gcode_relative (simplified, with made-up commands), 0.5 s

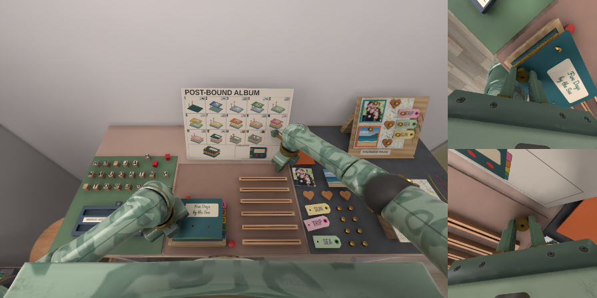R 495 -235 800, -1 0 -100, 67 -74 -1, 24. L 237 150 888, 0 0 -100, 62 -78 -1, 22. Base. Head 0 54. Camera 107 0 1472, 58 0 -81, 0 -100 0

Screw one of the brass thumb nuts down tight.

T1 G91 G1 X0.0 Y0.0 Z0.0 A0.0 B0.0 C0.0 S0.0
T2 G91 G1 X0.0 Y0.0 Z-0.1 A-0.3 B0.6 C-51.1 S0.2
